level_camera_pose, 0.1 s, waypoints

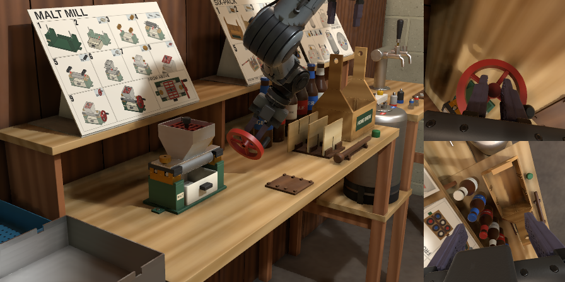R 450 159 1846, -3 100 0, 65 2 -76, 94. L 103 436 1389, -53 84 5, 82 53 -23, 23. Base. Camera 1332, 0 30 95, 100 0 0
R612540711497600500565502424094 L526609597447584505582553477023 B500500500

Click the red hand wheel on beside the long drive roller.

L519609591431571487571564469000
